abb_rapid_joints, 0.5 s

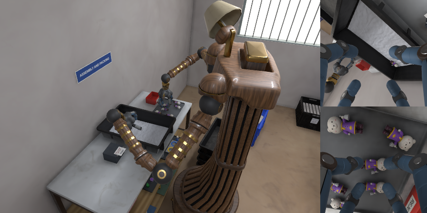R joints 79 84 -119 121 68 -69 90, 490 -417 877, 0 0 -100, 74 -67 0, 56, tips 0 -38 179, 38 0 179, 0 38 179, -38 0 179. L joints 64 51 -69 113 94 -98 -58, 579 193 1096, -9 -64 -76, 20 74 -65, 81, tips 0 51 179, 51 0 179, 0 -50 179, -51 0 179. Torso joints 417. Base. Camera 107 1251 2067, 21 -79 -58, -97 -25 0
T_ROB_R: MoveAbsJ [78.8,83.9,-119.3,120.5,68.4,-68.6,89.6], vmax, fine, tool0;
T_ROB_R: g_MoveTo 56.4;
T_ROB_R: Set_thumb [0.0,-38.2,179.1];
T_ROB_R: Set_index [37.7,0.5,178.7];
T_ROB_R: Set_middle [0.3,37.8,178.9];
T_ROB_R: Set_ring [-37.5,0.0,179.1];
T_ROB_L: MoveAbsJ [64.1,51.3,-69.3,113.3,93.9,-98.2,-57.8], vmax, fine, tool0;
T_ROB_L: g_MoveTo 81.5;
T_ROB_L: Set_thumb [0.0,50.6,179.2];
T_ROB_L: Set_index [51.2,0.3,178.8];
T_ROB_L: Set_middle [0.1,-50.5,179.1];
T_ROB_L: Set_ring [-50.9,-0.1,178.8];
Set_torso [416.6];
Set_base [0.0,0.0,0.0];

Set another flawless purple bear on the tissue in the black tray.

T_ROB_R: MoveAbsJ [78.4,82.0,-121.1,118.5,66.5,-67.6,88.3], vmax, fine, tool0;
T_ROB_R: g_MoveTo 56.3;
T_ROB_R: Set_thumb [0.0,-38.4,179.1];
T_ROB_R: Set_index [37.8,0.4,178.7];
T_ROB_R: Set_middle [0.3,37.9,178.9];
T_ROB_R: Set_ring [-37.3,0.0,179.0];
T_ROB_L: g_MoveTo 82.0;
T_ROB_L: Set_thumb [0.0,51.1,179.5];
T_ROB_L: Set_index [51.6,0.3,178.9];
T_ROB_L: Set_middle [0.1,-50.8,179.2];
T_ROB_L: Set_ring [-51.7,0.2,178.4];
Set_base [-0.1,0.0,0.0];
